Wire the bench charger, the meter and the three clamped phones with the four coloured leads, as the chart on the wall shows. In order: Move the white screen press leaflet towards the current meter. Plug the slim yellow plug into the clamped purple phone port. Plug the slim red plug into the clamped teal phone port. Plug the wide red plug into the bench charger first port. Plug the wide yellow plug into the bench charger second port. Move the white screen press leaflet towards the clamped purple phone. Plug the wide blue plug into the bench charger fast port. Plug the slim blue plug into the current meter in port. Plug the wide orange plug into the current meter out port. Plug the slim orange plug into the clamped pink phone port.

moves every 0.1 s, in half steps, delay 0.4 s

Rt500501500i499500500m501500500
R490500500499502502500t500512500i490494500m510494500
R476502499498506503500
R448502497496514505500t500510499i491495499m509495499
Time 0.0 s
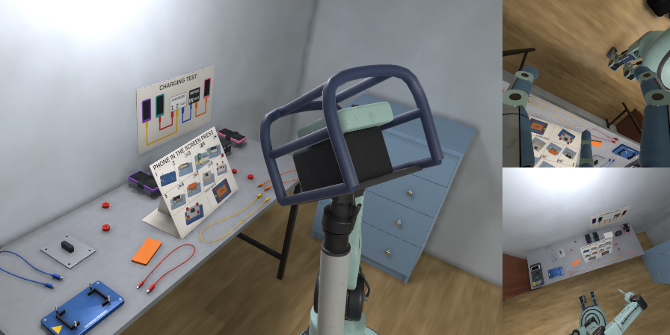C531 R601688548500600500449500414142t500418647i571541647m429541647e572611467

R418502494494522508500t500507499i491495499m509495499
R396504486491528511500t500506500i490495500m510495500
R384504479488532511500t500505500i490494500m510494500
R380500471486532512500t500506500i489494500m511494500
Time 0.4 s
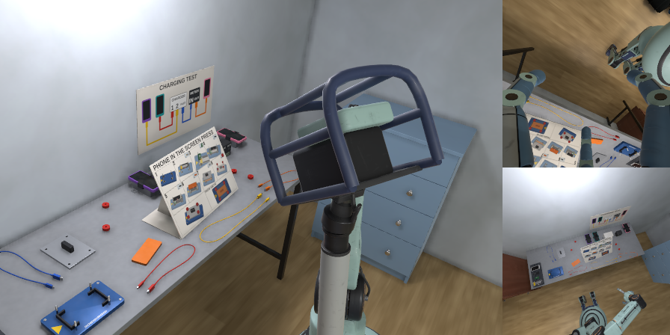C531 R595688548498600499444498417123t500430647i560535647m440535647e571611466

R381498464484532510500t500507500i490494500m510494500
R383498458483534509500t500508500i490494500m510494500
R385496452479534507500t500509500i490494500m510494500
R386494448478534505500t500509500i490494500m510494500
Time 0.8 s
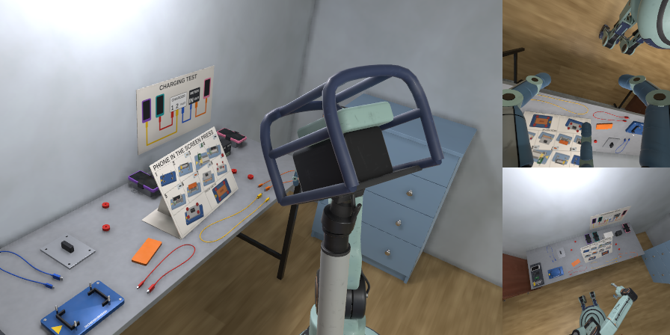C531 R570689543490599492427487433100t500438646i548528647m452528647e567610463

R386492448476534504500t500509500i490494500m510494500
R386490451473534502500t500511500i490494500m510494500
R386488451473534499500t500512500i491495500m509495500
R386486453472532496500t500512500i495497500m504497500
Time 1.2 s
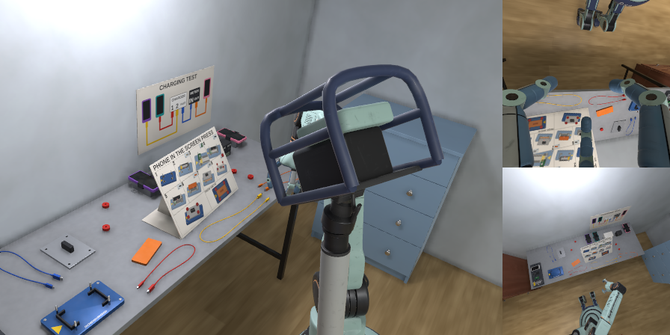C531 R547688534484597483415478453078t500447646i538522647m462522647e566610460

R384486454472532493500t500512500i497498500m503498500
R382486455471530492500t500502500i496498499m504498499
R381486454472530490500t500507498i487493496m513493496
R380486456473528489500t500503499i497498499m503498499
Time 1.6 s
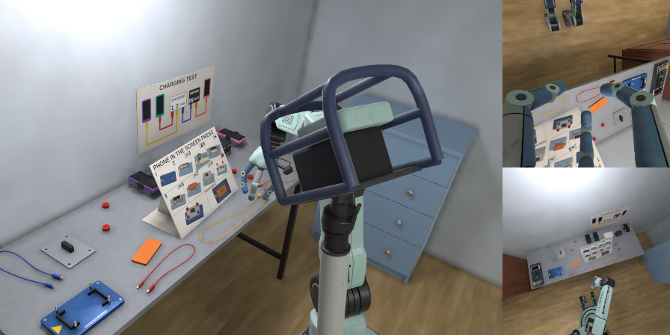C531 R519686522479593469405473484049t500463647i526515647m474515647e562611461

R382488455474526487500t500511497i491494496m509495496
R382492455476524486500t500501501i506504502m494503502
R383496451475522483500
R384498444476522481500m493504503
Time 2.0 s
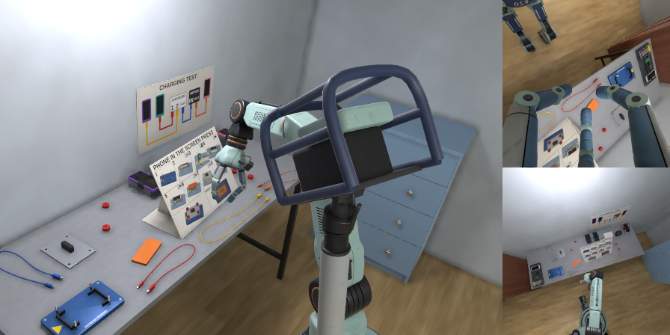C531 R493683511478587455402481510031t500471645i518510645m482510645e554614468

R389500437476520481500
R395500430478518480500
R398502422479516478500i501500500
R411504419482514478500
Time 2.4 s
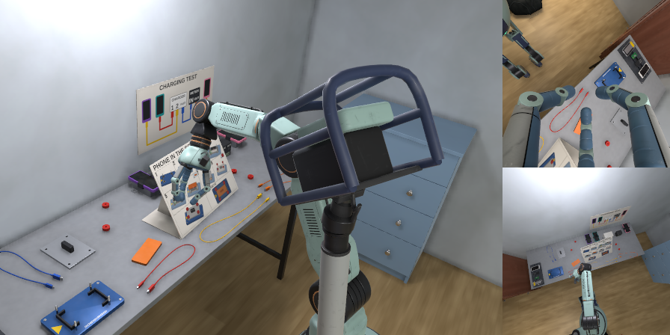C531 R468681500482581444404498529038t500472646i523514646m477513646e541622475

R422504418483514479500
R443504434485510483500
R462504455490506490500
R481502475495504493500
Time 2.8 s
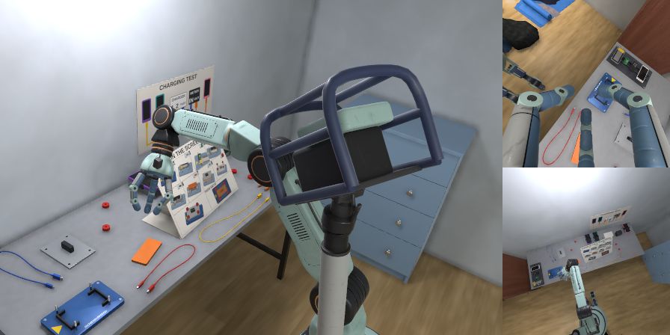C531 R448681486487575435409517538039t500472646i524514646m476514647e530629476

hold
hold
hold
hold
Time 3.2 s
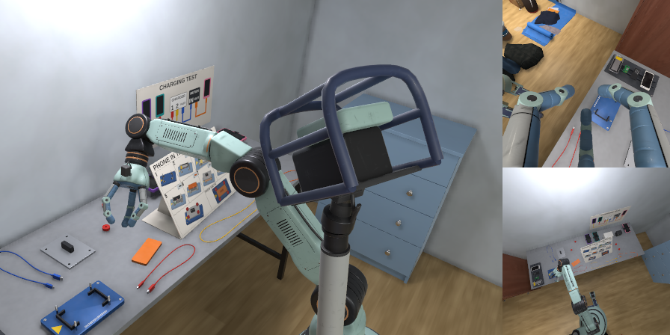C531 R437682473492571430414531541040t500472646i524514646m476514647e519637475

hold
B501498500
B502495500
R499500502 B503492500
B503489499
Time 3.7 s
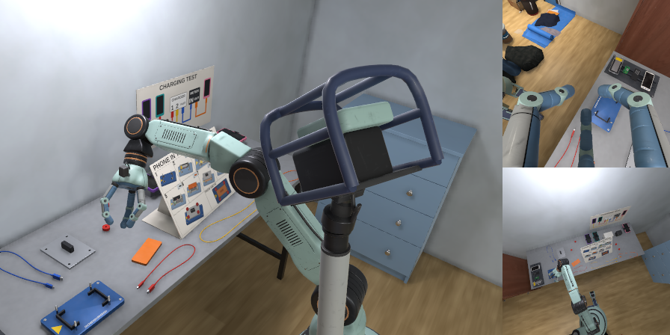C531 R437682472491571430415531542040t500472646i524514646m476514647e519637475

B504487499
B505486499
B506484499
B507481499
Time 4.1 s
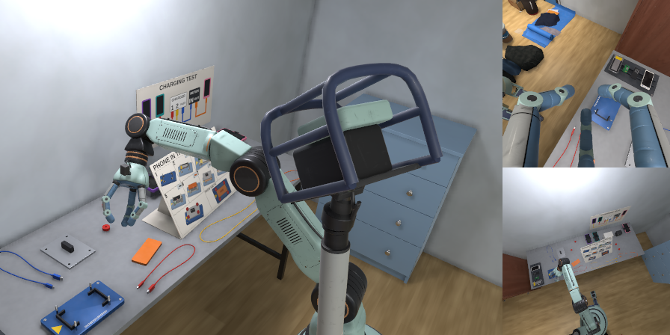C531 R438682475491571430415531542040t500472646i524514646m476514647e519637477

B508478499
B508476499
B509475499
B510473499
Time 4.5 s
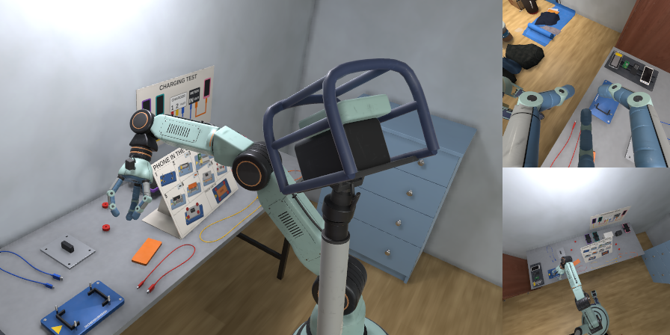C531 R439682483491571430415531542040t500472646i524514646m476514647e521637486

B510471498
B510469498
B511468498
B512467498
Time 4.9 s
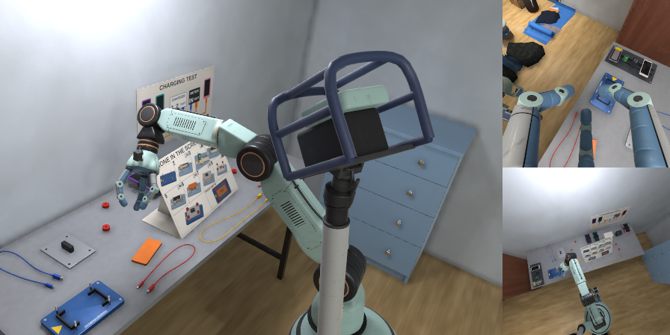C531 R442682494491571430415531542040t500472646i524514646m476514647e523637494

B512466498
B513464498
B513463498
B514462498
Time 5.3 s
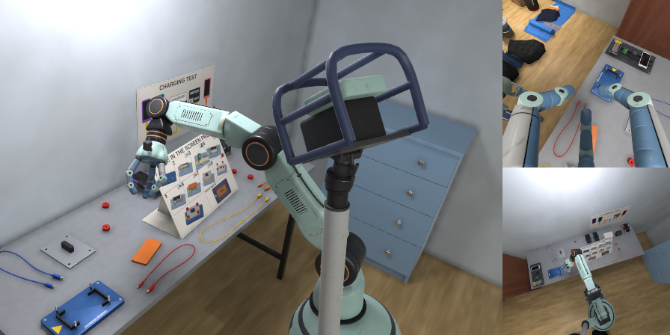C531 R445682511490571430415531543040t500472646i524514646m476514647e527637512

B514461498
B514461498
B514461498
B514460498
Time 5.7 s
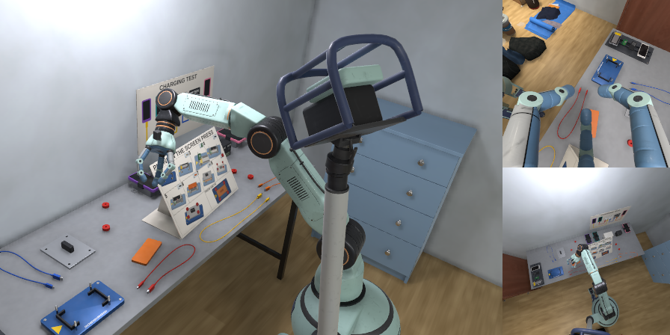C531 R449682529490571430415531543040t500472646i524514646m476514647e531637529

B513460498
B514460498
B514461498
B514461498
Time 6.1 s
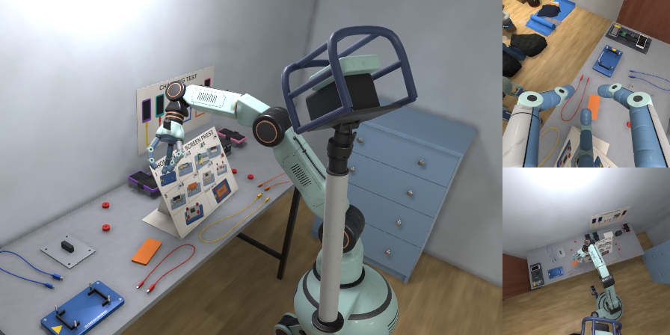C531 R453682547490571430416531544040t500472646i524514646m476514647e535637548

B513462498
B513462498
B513462498
B513463498
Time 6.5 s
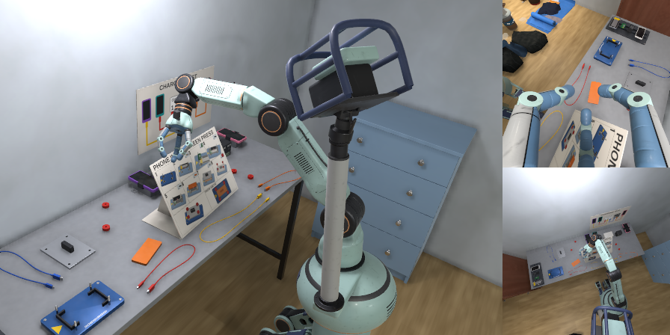C531 R458682566489571430416531544040t500472646i524514646m476514647e540637566

B513465498
B512467498
B511468499
B511469499
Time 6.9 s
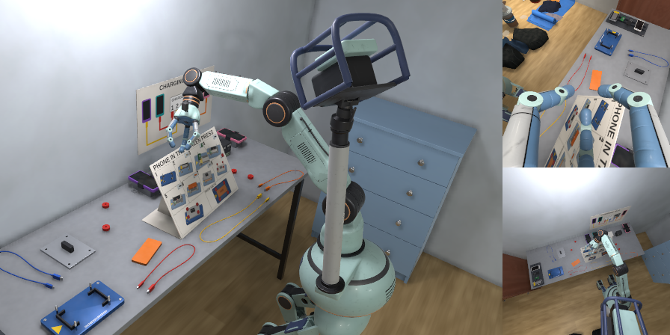C531 R462682584489571430416531545040t500472646i524514646m476514647e544637583

B510471498
B510472498
B509474499
B508476499
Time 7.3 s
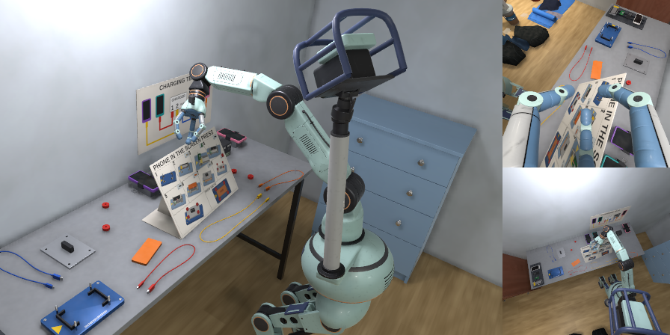C531 R466682599488571430416531545040t500472646i524514646m476514647e548637598

B508478499
B507481499
B506483499
B505485499
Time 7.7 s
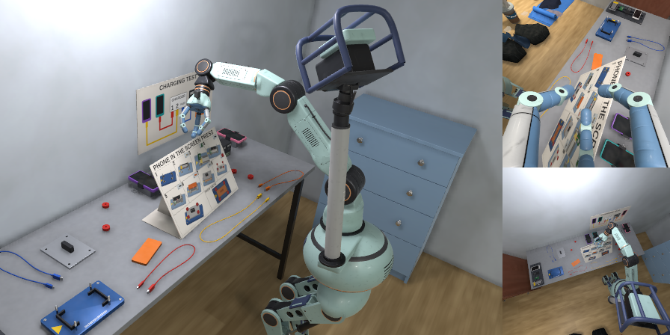C531 R469682612488571430417531546040t500472646i524514646m476514647e551637610

B505487499
B504489499
B503492500
B502494500
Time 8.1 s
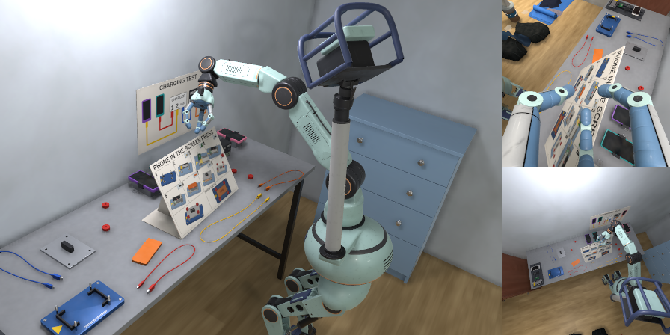C531 R472682620488571430417531546040t500472646i524514646m476514647e553637619

hold
hold
hold
hold
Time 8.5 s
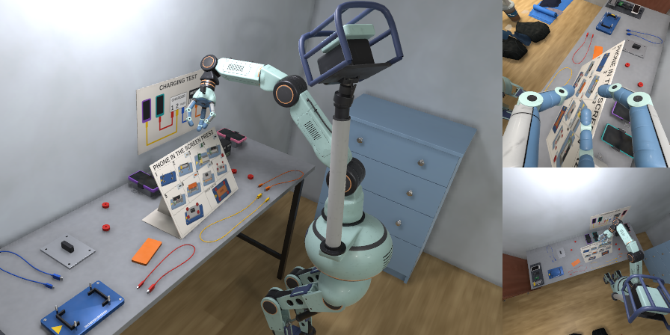C531 R472682624488571430417531546040t500472646i524514646m476514647e554637622

hold
R492508504
R481520508
R468538515
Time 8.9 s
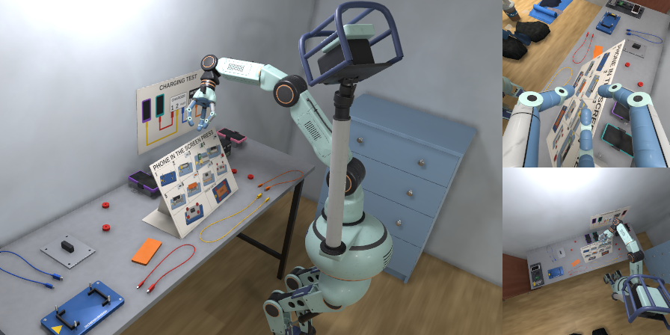C531 R473682625488571430417531546040t500472646i524514646m476514647e554637623

R457552519500502500500
R455558518
R462556513
R476550501
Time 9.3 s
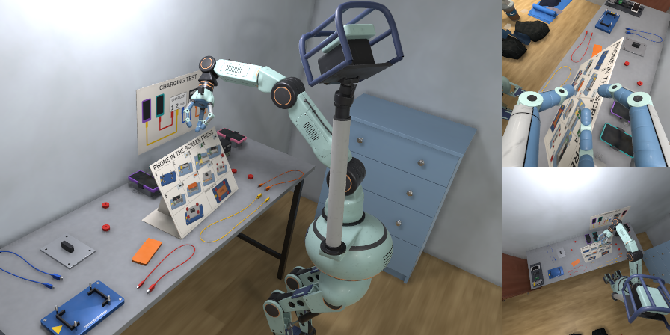C531 R469686627488571430417531546040t500472646i524514646m476514647e550643625

R487544490
R499540482
R505536478
R506530479
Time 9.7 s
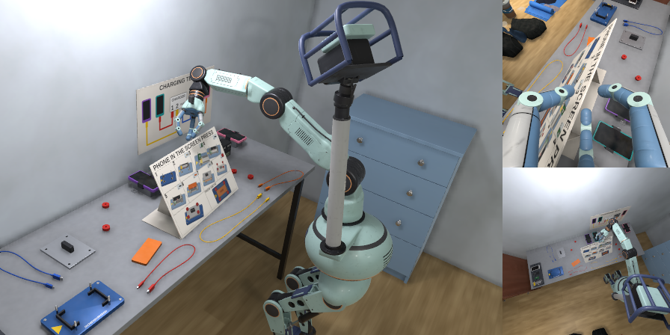C531 R461698629488571430417531546040t500472646i524514646m476514647e543654628

R505522484
R505512491
hold
hold
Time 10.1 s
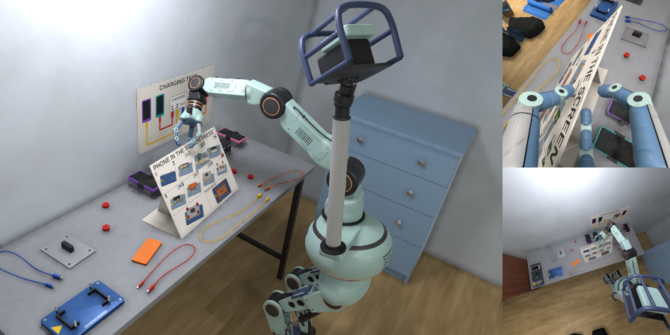C531 R461706625487570430417531546040t500472646i524514646m476514647e544652626

R500498500t500504500i497498500m503498500
R501498498t500505499i493496498m507496498
R502498497t500504500i497498500m504498500
R504498498t500504500i497498500m504498500
R503498500t500503501i498499501
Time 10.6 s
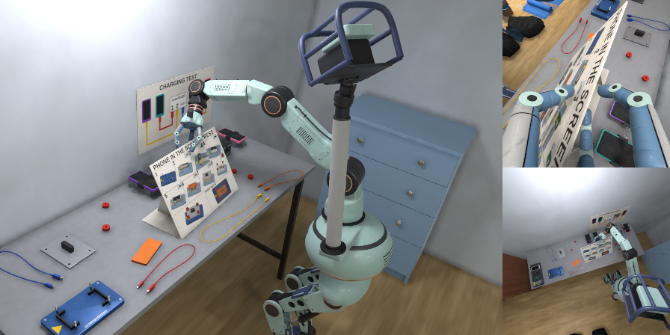C531 R462708624487571430417531547040t500472646i524514646m476514647e545650625

Rt500505498i493496497m508496497
Rt500513494i483490491m518490491
Rt500504501i497498501m503498501
Rm498501503
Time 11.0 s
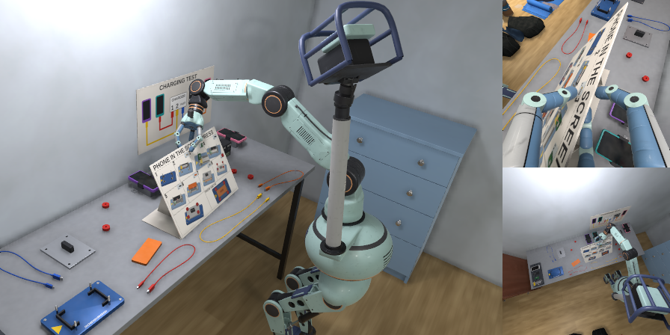C531 R462707623487571430417531547028t500478646i520511646m481511646e545649625

Rt500492503i503501504m497502504
Ri498499502m501499502
Rm503498501
Rt500499500i496498500m504498500
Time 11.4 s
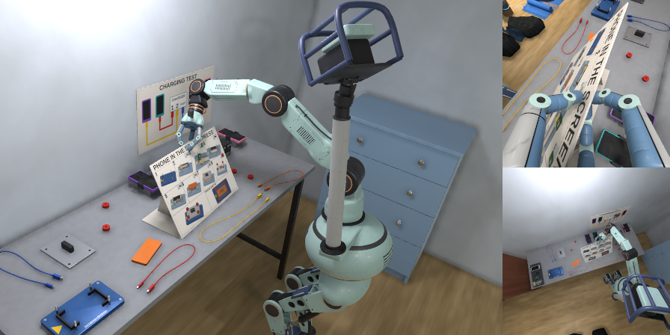C531 R462707623487571430417531547006t500487643i509506642m493504642e545649625

Ri495497499m505497499
Ri495497499m505497499
Ri495497500m504497500
Rt500501500i496497499m502499500
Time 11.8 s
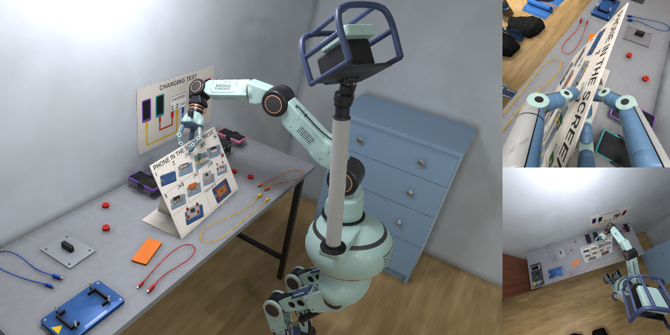C531 R462707623487571430417531547014t500479646i511506647m490506647e545649625

Rt500511496i486492491m513493491
Rt500521490i475486480m524487480
Rt500503501i497499500m502500500
Rt500501500i492497496m508498496
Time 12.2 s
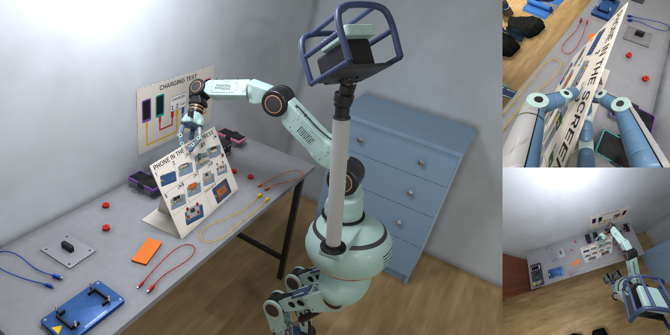C531 R462707623487571430417531547008t500479647i507505648m494503647e545649625

Rt500510495i480490486m519491487
Rt500520487i470484473m530485474
Rt500520487i470484473m530485473
Rt500520488i470484473m531485473
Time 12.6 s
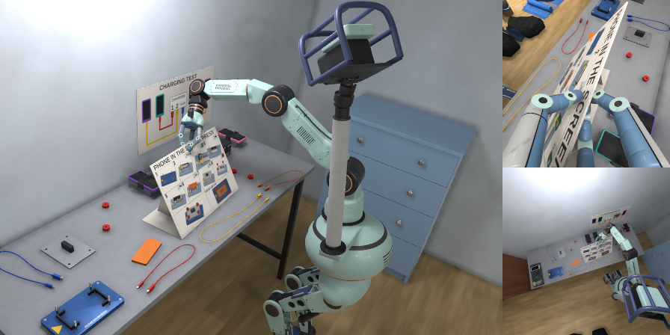C531 R462707623487571430417531547002t500485646i506503647m494501647e545649625

Rm530485474
R500498500
R504494498
R508488496
R513482493
R517478491
R524470486
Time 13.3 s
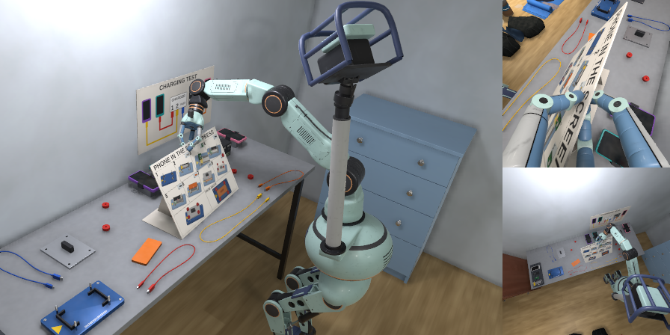C531 R462707623487571430417531547000t500487644i505501646m495500646e545649625

R531468484
R535468482i470485474
R536468480m530485474
R535470482
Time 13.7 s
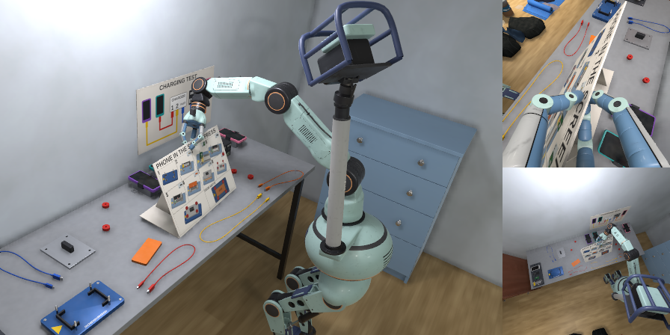C531 R465704621487571430417531547000t500487644i505501646m495500646e549643623

R532476485
R524484489
R513490493
R505494497
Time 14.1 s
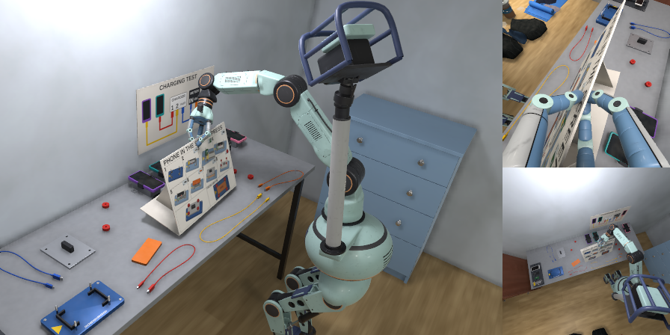C531 R472697617487571431417531547000t500487644i505501646m495500646e555635620

hold
hold
R506496505
R513492513498502499500
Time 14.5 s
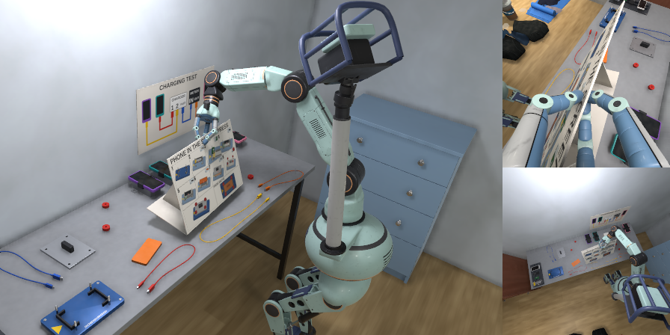C531 R477694615487571431417531547000t500487644i505501646m495500646e560630617

R524484521498504499500
R535476530500504500500
R550468540500504500500
R562464547500506500500
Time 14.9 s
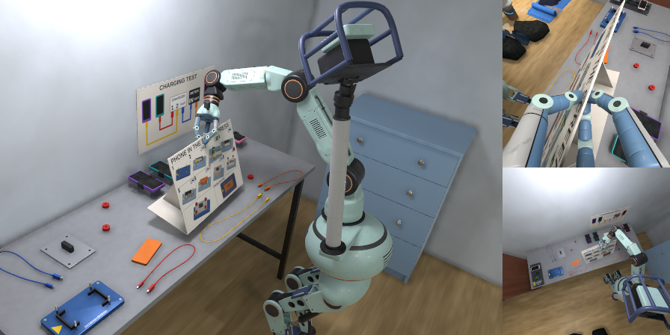C531 R478693615487571431417531547000t500487644i505500646m496500646e561629617

R569464557501512498500
R572468564500516497500
R570478573500520497500
R569486580500524497500
